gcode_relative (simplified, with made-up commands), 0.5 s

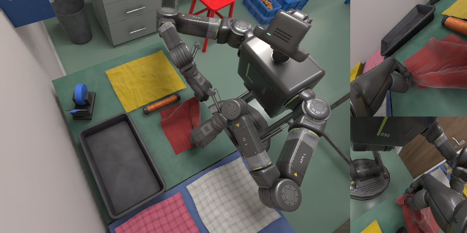R 369 -79 853, 0 0 -100, -51 86 0, 0, tips 12 40 123, 21 49 125, 2 50 123, -10 43 56, -22 42 51. L 475 81 826, 0 0 -100, -100 -1 0, 0, tips 18 -36 125, 21 -50 126, 7 -45 124, -10 -43 56, -22 -42 51. Base. Camera 752 290 1644, -27 -37 -89, -87 48 7

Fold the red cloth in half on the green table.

T1 G91 G1 X-0.3 Y0.2 Z3.9
